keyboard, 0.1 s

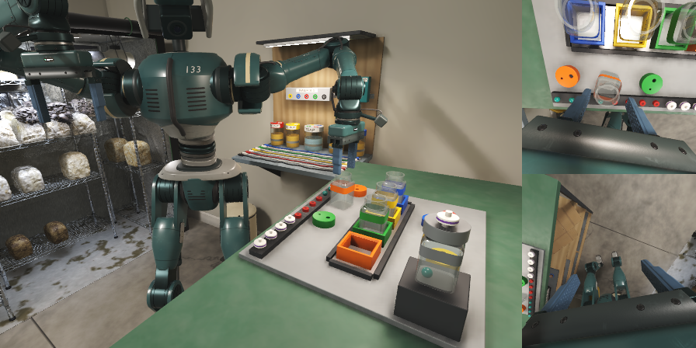R -389 74 596, 0 100 0, -100 0 5, 110. L 223 257 761, 0 100 -1, -72 -1 -70, 63. Base. Camera 390, -1 34 94, 100 3 0

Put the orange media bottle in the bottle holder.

L> a1 e1
